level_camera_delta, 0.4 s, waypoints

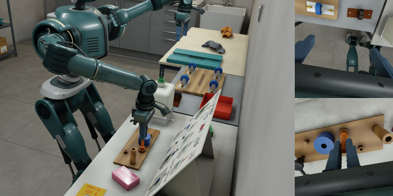R 26 623 897, 1 100 -1, -31 -1 -95, 10. L 199 375 1438, 0 100 0, -40 0 -92, 110. Base. Camera 707, 3 46 89, 100 -7 0

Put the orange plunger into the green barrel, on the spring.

R510430520500500500496 L499500500 B500500500
